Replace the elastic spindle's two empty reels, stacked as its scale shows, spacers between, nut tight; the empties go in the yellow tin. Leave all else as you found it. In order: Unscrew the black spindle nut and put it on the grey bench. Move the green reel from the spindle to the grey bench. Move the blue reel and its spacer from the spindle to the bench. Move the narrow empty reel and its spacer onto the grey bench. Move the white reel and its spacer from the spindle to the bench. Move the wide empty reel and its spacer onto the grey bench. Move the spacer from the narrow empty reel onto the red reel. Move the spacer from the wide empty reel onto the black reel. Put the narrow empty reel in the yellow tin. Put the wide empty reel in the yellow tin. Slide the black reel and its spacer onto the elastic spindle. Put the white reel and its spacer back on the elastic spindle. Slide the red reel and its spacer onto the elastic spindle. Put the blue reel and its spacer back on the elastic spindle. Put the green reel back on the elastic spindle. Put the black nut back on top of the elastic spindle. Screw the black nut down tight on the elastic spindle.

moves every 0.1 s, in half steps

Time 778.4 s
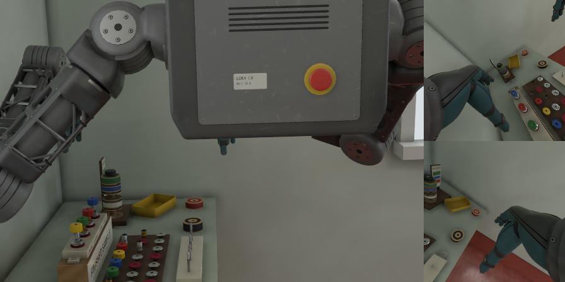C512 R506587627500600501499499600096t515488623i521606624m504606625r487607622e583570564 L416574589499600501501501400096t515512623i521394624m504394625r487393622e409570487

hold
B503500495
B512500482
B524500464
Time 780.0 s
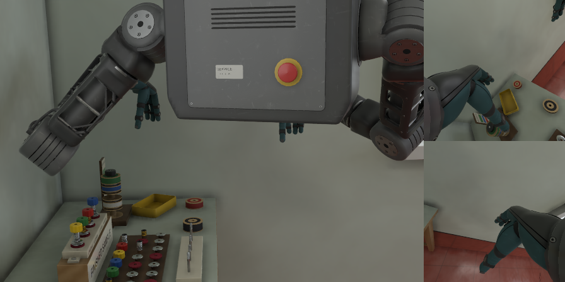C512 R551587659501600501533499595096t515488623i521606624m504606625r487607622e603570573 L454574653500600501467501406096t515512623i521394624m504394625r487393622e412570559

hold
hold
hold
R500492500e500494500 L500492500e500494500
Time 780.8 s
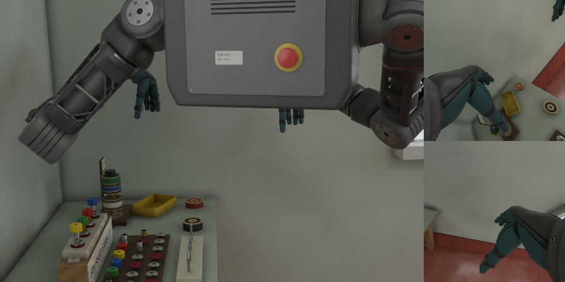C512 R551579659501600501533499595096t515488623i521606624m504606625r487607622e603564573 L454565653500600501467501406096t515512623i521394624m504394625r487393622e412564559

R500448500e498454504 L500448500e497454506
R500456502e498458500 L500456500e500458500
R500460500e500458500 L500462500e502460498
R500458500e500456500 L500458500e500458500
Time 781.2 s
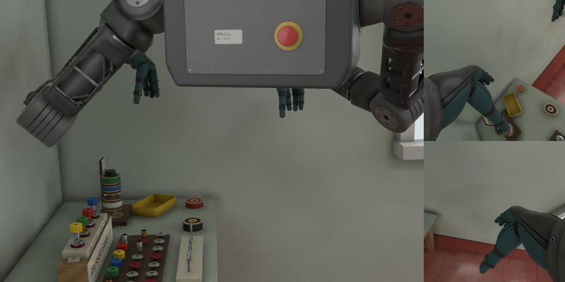C512 R551569659501600501533499595096t515488623i521606624m504606625r487607622e602555573 L454556653500600501467501406096t515512623i521394624m504394625r487393622e412555560

R500456500e500456500 L500456500e500456500
R500458500e500456500 L500456500e500456500
R500458500e500458500 L500458500e500458498
R500460500e500458498 L500462500e500458498
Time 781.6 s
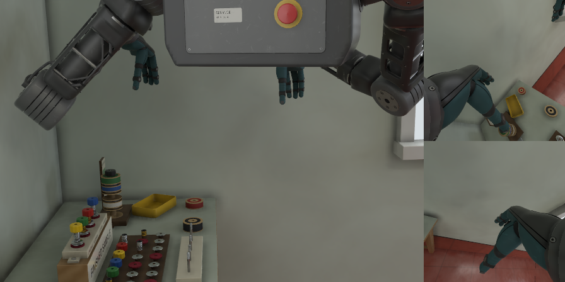C512 R551560659501600501533499595096t515488623i521606624m504606625r487607622e602545573 L454547653500600501467501406096t515512623i521394624m504394625r487393622e412545560

R500470500e501460496 L500470500e503460492
R500484500e501476496 L500484500e503474492
hold
hold
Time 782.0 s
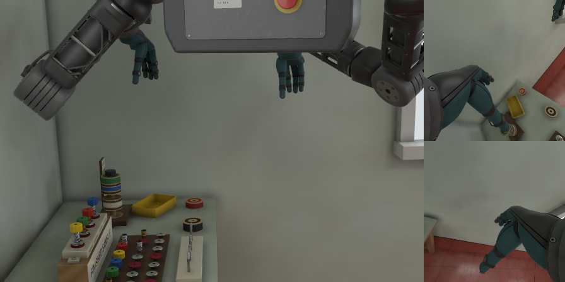C512 R551557659501600501533499595096t515488623i521606624m504606625r487607622e603540573 L454544653500600501467500406096t515512623i521394624m504394625r487393622e413540559

hold
hold
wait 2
Li501500500r500513502
Li502500500m501500500r501546492
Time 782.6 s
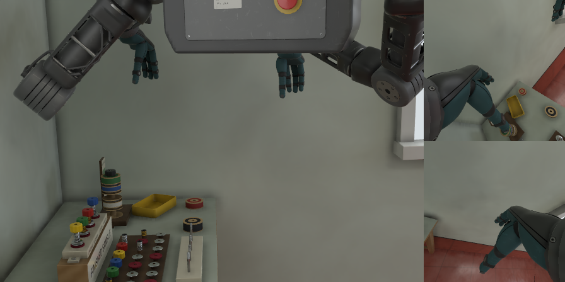C512 R551557659501600501533499595096t515488623i521606624m504606625r487607622e602540573 L454544653500600501467501406096t515512623i521394624m504394625r487396622e412540559

Li502500500m502500500r502561468
Lr502548450
Lr502521458
hold
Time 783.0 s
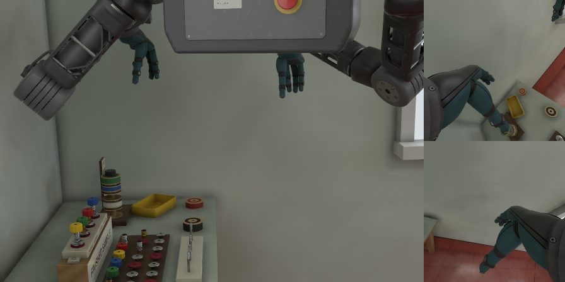C512 R551557659501600501533499595096t515488623i521606624m504606625r487607622e602540573 L454544653500600501467501406096t515512623i523394624m506394625r490460576e412540559

hold
L488522502t500498501i500503501m500502500r500499495
L477544505500498500500t500488501i500515501m500512500
L467562506500486500500t500489501
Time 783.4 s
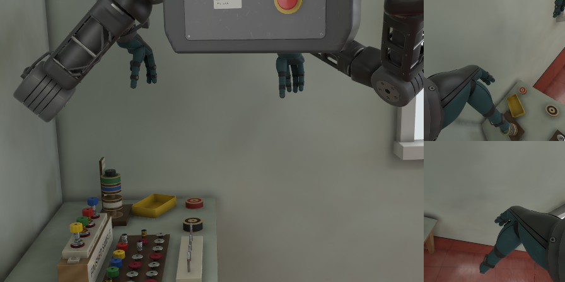C512 R551557659501600501533499595096t515488623i521606624m504606625r487607622e602540573 L452546654500600501467500406096t515511623i523397625m506395625r490460568e413541556

L465568508500474500500t500487500i501511500m500512500
L467568508500468500500t500488500i501510500m500512500
L471560508500466500500t500487500i500511500m500512500
L473554507500466502500t500486500i500511500m500512500
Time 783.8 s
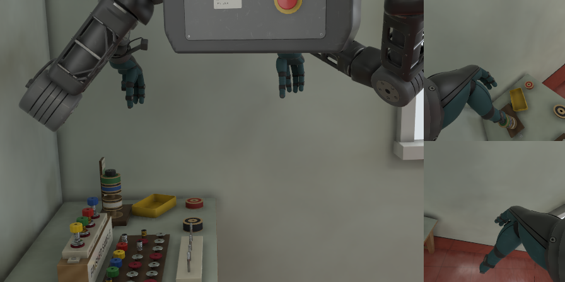C512 R551557659501600501533499595096t515488623i521606624m504606625r487607622e602540573 L445561655500600500488500401061t515492624i524417626m506414625r490460566e418545549

L475552507500466502500t500496500i500501500m500502500
L477550507500466500500t501483498i499507499m500508498r500500498
L477548507500466500500t500497500i500503500m500505500r500500499
L475548505500466500500
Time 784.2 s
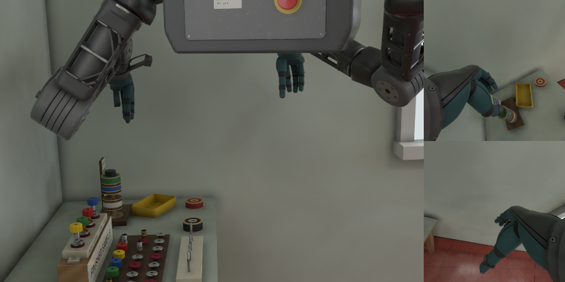C512 R551557659501600501533499595096t515488623i521606624m504606625r487607622e602540573 L440571657500600500510500400041t516479624i523423625m506422624r490460565e424549547

L477548505500466500500t500490498i500507499m500506499r500500499
L477548507500466502500t500502500i500501500m501500500r500500501
L475550507500466502500i500499500
L473554507500466500500m500497501
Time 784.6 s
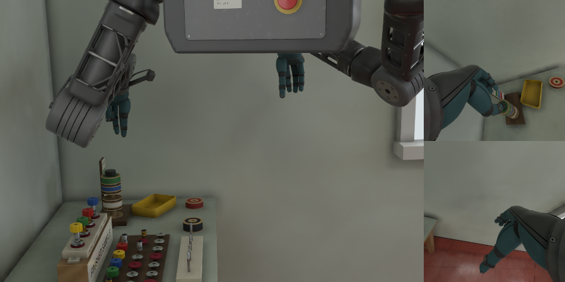C512 R551557659501600501533499595096t515488623i521606624m504606625r487607622e602540573 L435581658500600500534500406035t515477624i523427625m506426625r490460565e432553547

L473558507500466500500i500498500
L471566508500468500500
R500500500 L467570508500472502500
L471562506500484502500
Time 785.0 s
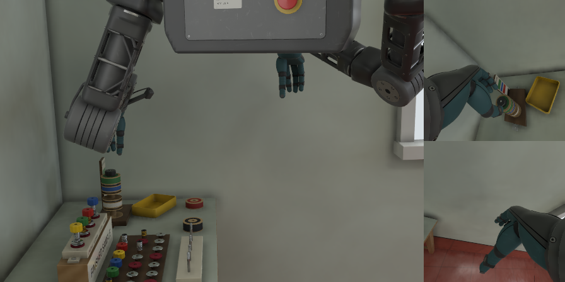C512 R551557659501600501533499595096t515488623i521606624m504606625r487607622e602540573 L427596660500600500557500418043t515482624i524424625m506424625r490460566e439557548

L479546505
L488524502
L494508501
hold
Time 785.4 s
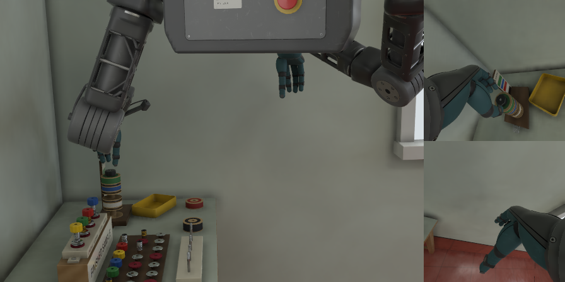C512 R551557659501600501533499595096t515488623i521606624m504606625r487607622e602540573 L424602661500600500559500419043t515482624i524424625m506424625r490460566e440557549

hold
L500516502
L498532504e498500504
L499538504
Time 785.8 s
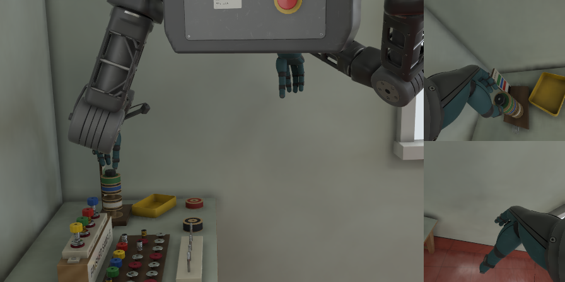C512 R551557659501600501533499595096t515488623i521606624m504606625r487607622e602540573 L424605661500600500559500419043t515482624i524424625m506424625r490460566e440557549

L498532502
L502520500
hold
hold
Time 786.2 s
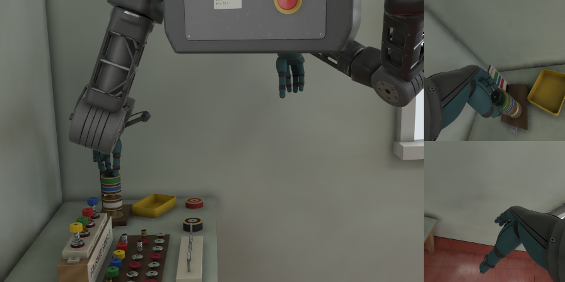C512 R551557659501600501533499595096t515488623i521606624m504606625r487607622e602540573 L424610661500600500559500419043t515482624i524424625m506424625r490460566e440558550

Lt500494500i500506500m500506500
Lt500488500i500512500m500512500
Lt500488500i500512500m500512500
Lt500499500i500502500m500501500
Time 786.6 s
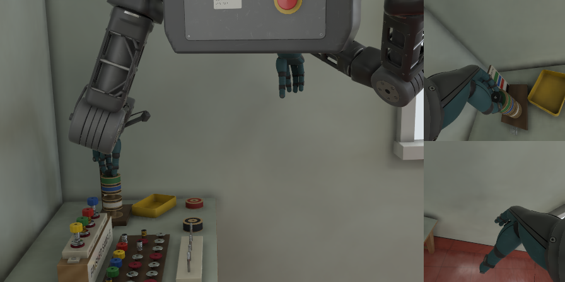C512 R551557659501600501533499595096t515488623i521606624m504606625r487607622e602540573 L424610661500600500559500419026t515474625i524433626m506432626r490460566e440558550

Lt501491497i499503498m500504497r500500499
Lt502474490i498511496m500511494r500500497
Lt504461482i497519493m499519491
Lt504464483r500500497
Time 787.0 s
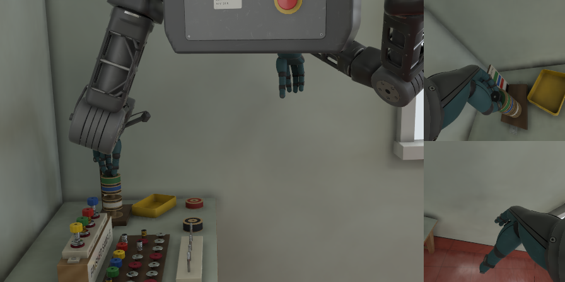C512 R551557659501600501533499595096t515488623i521606624m504606625r487607622e602540573 L424610661500600500559500419023t516471623i523433625m505433625r490460563e440558550

L498500502500496500500t504463482i498521492m499521491r500500497
L498498502500478500500t504463483
L500498502500458500500r500500497
L500500502500446500500e534514531
